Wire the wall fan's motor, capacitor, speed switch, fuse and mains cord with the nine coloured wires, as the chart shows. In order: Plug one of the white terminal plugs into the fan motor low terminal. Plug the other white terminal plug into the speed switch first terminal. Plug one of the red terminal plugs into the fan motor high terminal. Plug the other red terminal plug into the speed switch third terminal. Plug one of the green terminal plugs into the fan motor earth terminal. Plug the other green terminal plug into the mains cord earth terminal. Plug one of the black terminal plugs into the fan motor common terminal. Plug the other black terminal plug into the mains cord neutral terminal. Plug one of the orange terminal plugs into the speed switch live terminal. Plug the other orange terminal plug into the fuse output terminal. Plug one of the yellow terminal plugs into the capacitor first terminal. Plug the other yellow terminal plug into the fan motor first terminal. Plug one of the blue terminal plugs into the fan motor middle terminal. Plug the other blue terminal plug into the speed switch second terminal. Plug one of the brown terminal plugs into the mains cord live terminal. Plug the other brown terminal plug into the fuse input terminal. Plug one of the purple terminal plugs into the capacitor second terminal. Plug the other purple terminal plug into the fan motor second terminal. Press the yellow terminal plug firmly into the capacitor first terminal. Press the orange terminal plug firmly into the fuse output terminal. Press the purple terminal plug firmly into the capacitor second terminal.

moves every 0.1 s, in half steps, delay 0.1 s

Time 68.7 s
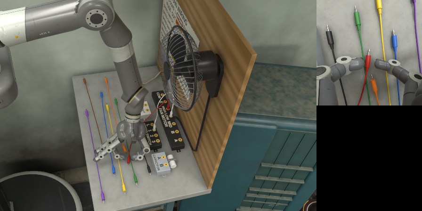C547 R484798456494592461401491494020t500478658i530624657m500520660r470623659e459641475

R482502496
R474500496
R470500497
R474498498
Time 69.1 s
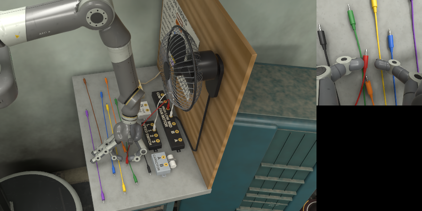C547 R480798455494592461401491494020t500478658i530624657m500520660r470623659e458639478

R484494498
R496488500
R504484500
R506484501500502500500
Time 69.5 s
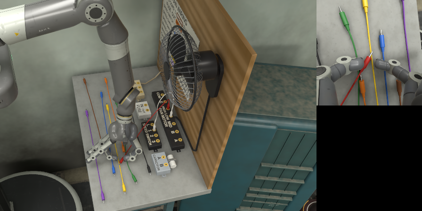C547 R477797455495592461401491494020t500478658i530624657m500520660r470623659e457637478

R503488506500512500500
R503490512500522500500
R506490521500526500500
R505490527500528500500e504502476
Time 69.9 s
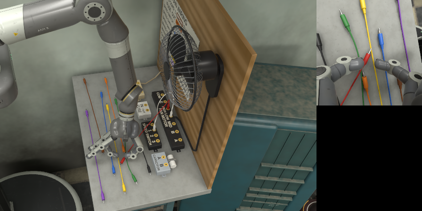C547 R478794457490592462400492505020t500478658i530624657m500520660r470623659e457636476

R506490523500528500500e507506467
R505492515500524502500e507506465
R503498506500514500500e506508476
R500502502500506500500
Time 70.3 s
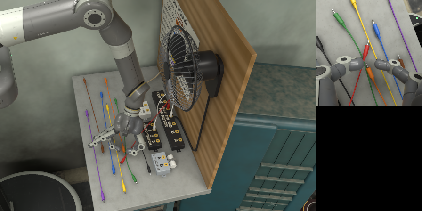C547 R479792462483592464403491524020t500478658i530624657m500520660r470623659e459637469

hold
hold
R497502490502502502500
R494504477502504504500e505506466
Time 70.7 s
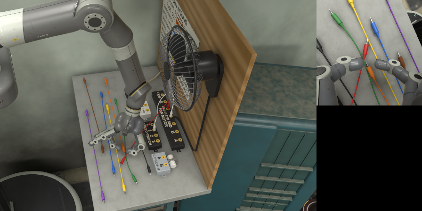C547 R479792462482592464404491525020t500478658i530624657m500520660r470623659e459637468

R493506463502504504500e507510452
R492506455502504504500e505508450
R492506461502504504500e502504460
R495506473502504504500e502508474
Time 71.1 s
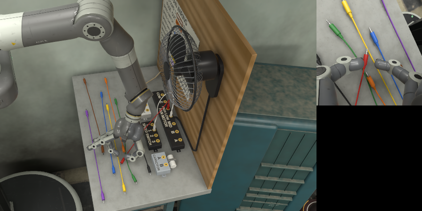C547 R477794453478591466405488528020t500478658i530624657m500520660r470623659e460639458

R497510488e503512488
R498516496e504516498
R500522500e506522503
R502524502
